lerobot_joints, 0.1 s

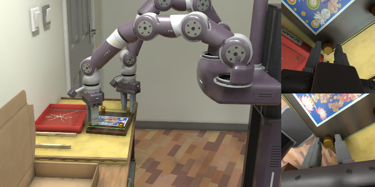R joints -16 37 35 86 0 23 134, 439 -80 61, -1 0 -100, 88 -48 -1, 31. L joints -13 62 18 53 0 48 -135, 571 69 61, -1 0 -100, -52 85 1, 31. Torso joints 755. Base. Camera 347 1361 613, 3 -95 -32, -100 -3 1
{"right_j1.pos": -16.1, "right_j2.pos": 36.9, "right_j3.pos": 34.8, "right_j4.pos": 85.6, "right_j5.pos": 0.0, "right_j6.pos": 23.0, "right_j7.pos": 134.5, "right_grip.pos": 33, "left_j1.pos": -13.3, "left_j2.pos": 62.2, "left_j3.pos": 18.2, "left_j4.pos": 52.5, "left_j5.pos": 0.0, "left_j6.pos": 47.5, "left_j7.pos": -135.1, "left_grip.pos": 33, "t1.pos": 755.1, "forward.pos": 0.0, "left.pos": 0.0, "turn_left.pos": 0.0}

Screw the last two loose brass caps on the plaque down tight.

{"right_j1.pos": -16.2, "right_j2.pos": 36.9, "right_j3.pos": 34.9, "right_j4.pos": 85.6, "right_j5.pos": -0.5, "right_j6.pos": 23.0, "right_j7.pos": 107.1, "right_grip.pos": 33, "left_j1.pos": -13.3, "left_j2.pos": 62.2, "left_j3.pos": 18.1, "left_j4.pos": 52.5, "left_j5.pos": 0.0, "left_j6.pos": 47.6, "left_j7.pos": -107.0, "left_grip.pos": 33, "t1.pos": 755.1, "forward.pos": 0.1, "left.pos": -0.2, "turn_left.pos": 0.0}
